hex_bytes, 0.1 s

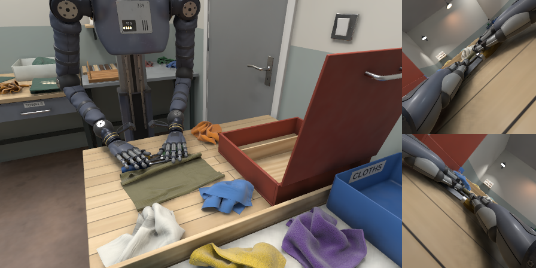R -233 542 743, 38 85 -36, 60 -52 -61, 30, tips 56 104 74, 27 144 97, 4 153 102, -17 145 97, -40 123 85. L -108 547 792, 3 85 -52, -6 52 85, 29, tips 56 -104 74, 27 -144 97, 4 -153 102, -18 -145 97, -40 -123 85. Base. Camera 1304, 0 46 89, 100 -1 0

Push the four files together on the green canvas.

800800800800800800AC77F1806802800800800800800800800800800800800800800800800800800800AEF800800800800800800800800800800800800800800800800800800
